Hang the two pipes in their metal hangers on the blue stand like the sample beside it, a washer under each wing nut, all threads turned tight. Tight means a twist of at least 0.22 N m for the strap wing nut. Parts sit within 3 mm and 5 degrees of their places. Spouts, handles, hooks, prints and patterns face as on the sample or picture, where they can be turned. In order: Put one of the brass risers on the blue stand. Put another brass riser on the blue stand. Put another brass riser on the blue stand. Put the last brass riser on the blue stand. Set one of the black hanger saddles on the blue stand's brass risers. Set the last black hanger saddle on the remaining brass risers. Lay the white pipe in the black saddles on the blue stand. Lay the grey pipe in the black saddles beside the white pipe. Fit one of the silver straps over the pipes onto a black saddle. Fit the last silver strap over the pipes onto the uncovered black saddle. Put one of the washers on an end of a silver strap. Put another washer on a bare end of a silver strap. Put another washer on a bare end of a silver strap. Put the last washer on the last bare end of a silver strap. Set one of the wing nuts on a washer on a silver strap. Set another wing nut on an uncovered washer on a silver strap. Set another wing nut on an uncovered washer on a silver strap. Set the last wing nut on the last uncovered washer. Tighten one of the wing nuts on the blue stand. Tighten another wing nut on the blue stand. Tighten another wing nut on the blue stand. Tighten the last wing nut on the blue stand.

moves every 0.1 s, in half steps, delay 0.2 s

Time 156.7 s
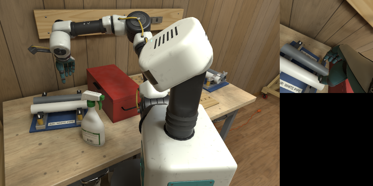C532 R416608449500600500471500596051t515513624i521580625m504580625r488581622l472583609e500541438

Rt500498500i500504501m500495498r500499499
Rt500490501i498513501m500482489r500485495l501493500
Rt500481500i496520500m501469471r501466477l503475494
Rt500478499i495520498m502471458r502464459l507457471
Rt500484498m502485466r502479456l505466455
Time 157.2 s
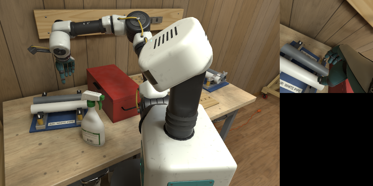C532 R416608449500600500471500596056t515507625i520589626m504566617r488570618l473578609e500541438

Ri498505498m501495481r501493473
Rm500499492l500499481
Rr500500498l500501494
Rr500500498l500501497
Rr500500498
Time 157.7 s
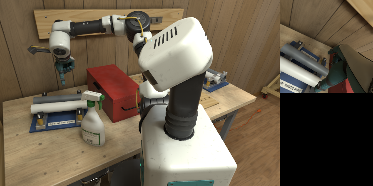C532 R416608449500600500471500596072t515488623i515605624m506544575r490539570l478538562e500541438

Rr500500498 B497499497
Rr500500498l501500499 B491497489
B482494479
Rr500500498 B473491468
B465488460
B458487452
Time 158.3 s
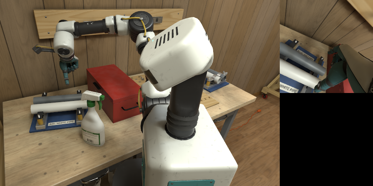C532 R422608454501600500474500597072t515488623i515605623m506543575r490540567l479539560e507541441

B453486447
B450485442
B447484438
B447484437
B448484440
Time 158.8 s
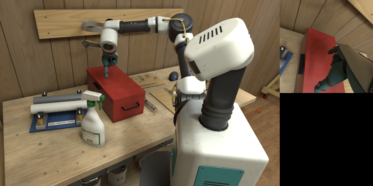C532 R469608479500600500491500600072t515488623i515605623m506544575r490540566l479539559e549541450

B450485443
B454486447
B460487452
B467489461
B474492470
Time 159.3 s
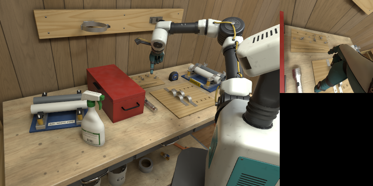C532 R530608497500600500513500599072t515488623i515605623m506544575r490540566l479539559e601540451

B483495480
B492497489
hold
hold
hold
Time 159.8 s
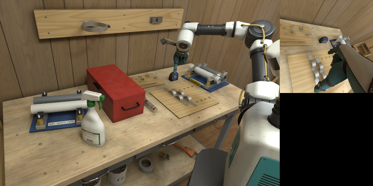C532 R559607500499600500523500597072t515488623i515605623m506544575r490540566l479539559e625540448

hold
hold
hold
hold
R499496497
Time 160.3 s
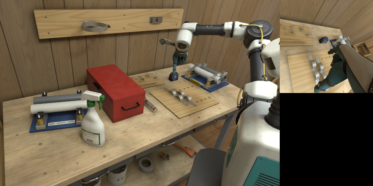C532 R558608501500600500523500597072t515488623i515605623m506544575r490540566l479539559e625541449

hold
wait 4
R501504498500510500500
R504514500500520500500
R507532504500536500500
R510548506500548500500
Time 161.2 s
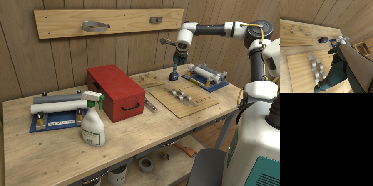C532 R558608501500600500524500597072t515488623i515605623m506544575r490540566l479539559e625541449

R511568509501560498500
R513584509500566500500
R513602509500564500500
R513612509500558500500
R510610506501542498500
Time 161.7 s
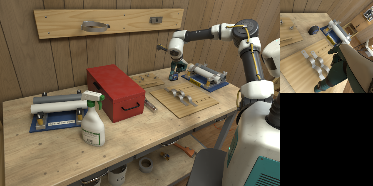C532 R560622503500600500561500579072t515488623i515605623m506544575r490540566l479539559e611542451

R506598502503528499500
R504572498502516501500
R502546497
R502522497
hold
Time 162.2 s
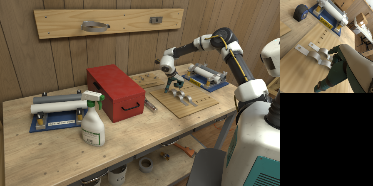C532 R562647505501600500584499555072t515488623i515605623m506544575r490540566l479539559e596552456

R501498498500500500500
R501496498
hold
hold
hold
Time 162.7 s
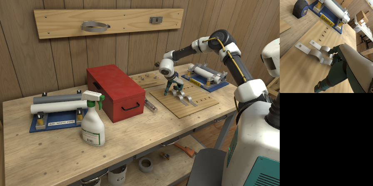C532 R562650505500600500584500554072t515488623i515605623m506544575r490540566l479539559e594554457

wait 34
R501514498
R503530499
R503540499
R501536498
R494522494
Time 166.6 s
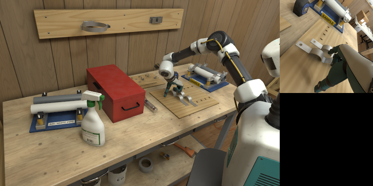C532 R562654505500600500584500554072t515488623i515605623m506544575r490540566l479539559e593555457

R489508488
R484500485
R485494486
R489484491
R496472495t500511502i500489503
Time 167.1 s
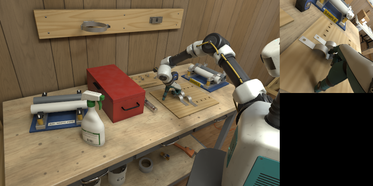C532 R560659504500600500584500554072t515488623i515607623m506544575r490540566l479539559e589558457

R503460499t500517501i500481502
R511454502t500515501
R522464510t500511500i500489500
R532480516t500513500i500488500
R536490521t500513500i500488500
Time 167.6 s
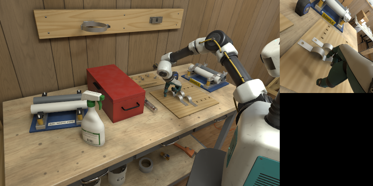C532 R560652504500600500584500554046t515504624i515588625m506544574r490540566l479539559e591555456

R535492520500502500500t500511500i500488500
R523494512t500509500
Rt500508500i500495500
Rt500499499i500496499
Rt501506498i501488498m500500498r500501498l500500499
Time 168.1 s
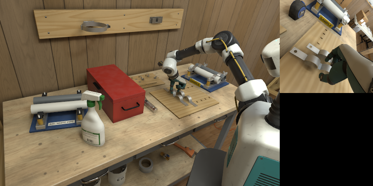C532 R567650508500600499585500553022t515521625i515572626m506543574r490540566l479539559e599555458

Rt500503499i500496499m500500499r500501500l500501500
Rt501512498i501492498m500500498r500501498l500501499
R504498498t500500501i499504501m500500501r500500501l500500501
R511504502t500502500i500497500r500499500l500499500
R516512505502498501500t499495501i499505501r500500501l500499501
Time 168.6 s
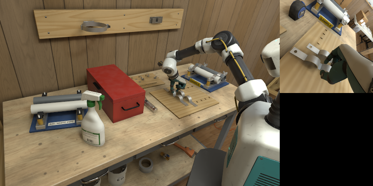C532 R567650508500600500585500553008t516530623i516563624m506543572r490541565l479540559e599555458

R513526506
R507534500
R501534498
R499524497
R500514496
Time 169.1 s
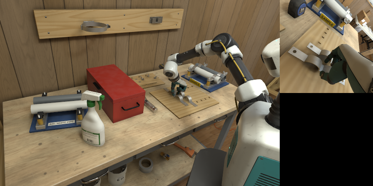C532 R569656510500600500584500554015t515525624i515568625m506543574r490540566l478539560e599558459

R502502497
Rt501504500i501498500
Rt501509498i501492498m500500497r500500497l501501498
Rt502515497i502487497l501501497
Rt501514497i501487497m500500497r500500497
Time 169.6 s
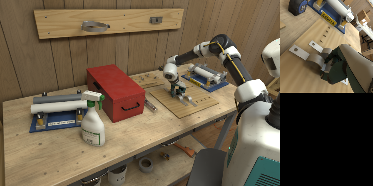C532 R569658510500600501584500554015t515526624i515567625m506543574r490540566l478539560e598560460

Ri501492498m500500497r500500497l501500498
Rt501508498i501493498m500500497r500500497l501500498
Rm500500497r500500497l500500498
Rm500500497r500500497l500500498
Rm500500497l500500498
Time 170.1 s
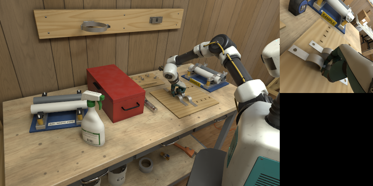C532 R569659510500600501584500554001t516535623i516559623m506543568r490540561l479540555e598560460

Rt501512496i502489496m500500497r500501497l500501498
R502500497i502488495l500501498
R502498497t501513495m500501498
Rr500501499l500501499
Rm500501499l500501499
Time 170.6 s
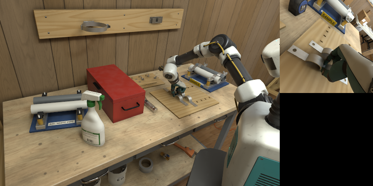C532 R569659510500600501584500554001t516535623i517559623m507544564r490541557l478541552e598560460

hold
Rr499501499
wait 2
R500488496
R500474496
R502450494
R504426491
R507400478
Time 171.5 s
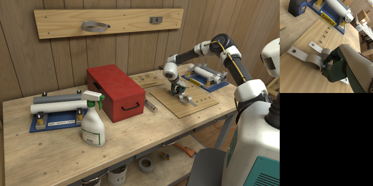C532 R569656510500600500584500554001t516535622i517559623m506545563r489542556l478542551e598559460

R511382464
R517378447
R522380436
R527388422
R529398414
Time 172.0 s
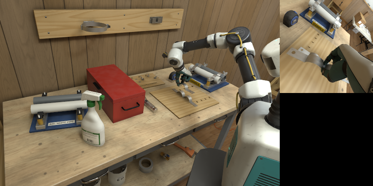C532 R571632502499600500584500554001t516535622i517559623m506545563r489542556l478542551e612550456

R529412411
R527426417
R522444433
R514464452
R507482474
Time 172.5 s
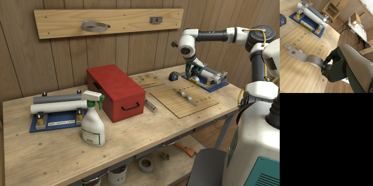C532 R578610483499600501584500554001t515536622i517559623m506545563r489542556l478542551e630546451

R500492488
hold
hold
hold
B502501502
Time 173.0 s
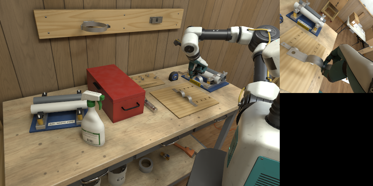C532 R579608479500600500584500554001t516536622i517559623m506545563r489542556l478542551e633545449

B507503509
B515506520
B524510531
R488498500499500497500 B532514540
B538517547
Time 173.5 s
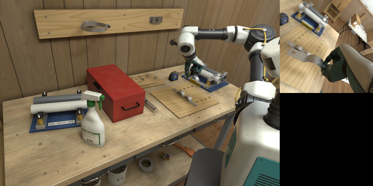C532 R571607478499600500582501557001t515536622i517559623m506545563r489542556l478542551e627545450

B543519554
B546521560
B548522563
R498496496 B549523564
B549522563
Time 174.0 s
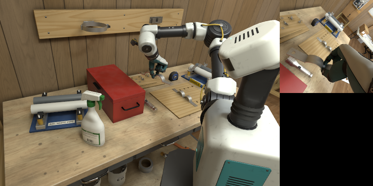C532 R520608470500600500570500572001t516536622i517559623m506545563r489542556l478542551e585544454

B546521559
B542519555
B537517549
B532514541
B525511532
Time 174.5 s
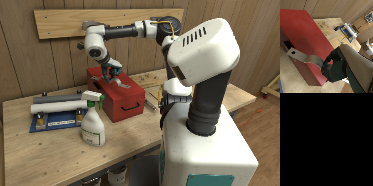C532 R466608450501600500553500585001t516536622i517559623m506545563r489542556l478542551e532544448

B518507522
B509503511
hold
hold
hold
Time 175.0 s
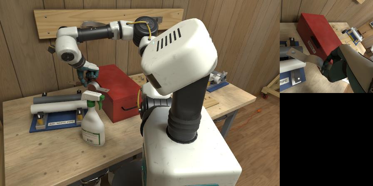C532 R446608438501600500545500589001t515536622i517559623m506545563r489542556l478542551e509545441

hold
hold
hold
hold
hold
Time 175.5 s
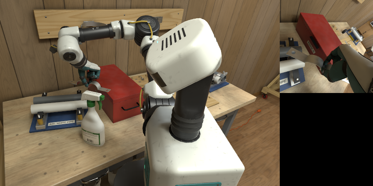C532 R447608439500600500545500589001t515536622i517559623m506545563r489542556l478542551e508544441

hold
hold
R499492497
R497478501500504500500
R492462505500510500500
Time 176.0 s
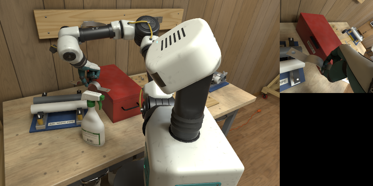C532 R447608439500600500545500589001t515536622i517559623m506545563r489542556l478542551e508545441

R486458510500520500500
R479466518500528500500
R468484527500540500500
R460502536502550501500
R454526542502558501500
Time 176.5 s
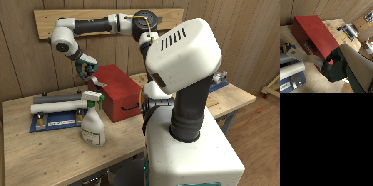C532 R444601442500600500558500582001t515536622i517559623m506545563r489542556l478542551e506539437

R451548542500560500500
R451574542500560500500
R458594540502556501500
R469606530502542501500
R481604519501528503500
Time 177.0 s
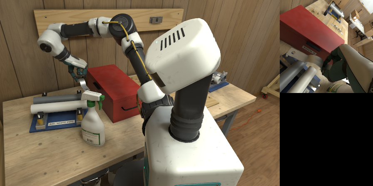C532 R432612452501600500589499545001t515536622i517559623m506545563r489542556l478542551e487543432

R492580509501514503500
R499552502
R503524499500502500500
hold
hold
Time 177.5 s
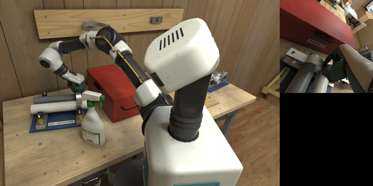C532 R428633457500600500596500529001t515536622i517559623m506545563r489542556l478542551e475555431

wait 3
R502494497
hold
hold
R504494498
hold
hold
R504498498502502501500
R502502497505504503500
R502506497505504503500
